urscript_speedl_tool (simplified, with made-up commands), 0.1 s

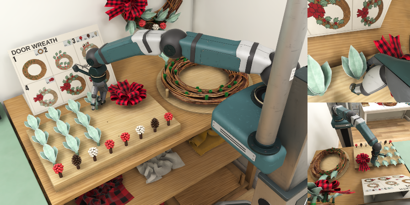R -279 921 1088, -27 80 -54, 35 60 72, 8, tips 15 32 125, 17 67 108, 6 43 74. Base. Camera 940, -2 64 77, 100 3 0

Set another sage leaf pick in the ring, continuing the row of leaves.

speedl(in_tool([0.000, 0.000, 0.000, 0.00, 0.00, 0.00]), a=5)
rq_move(225)
set_thumb([0.000, 0.150, 0.000])
set_index([0.000, 0.000, 0.000])
set_middle([0.000, 0.000, 0.000])
set_base([0.000, 0.000, 0.00])
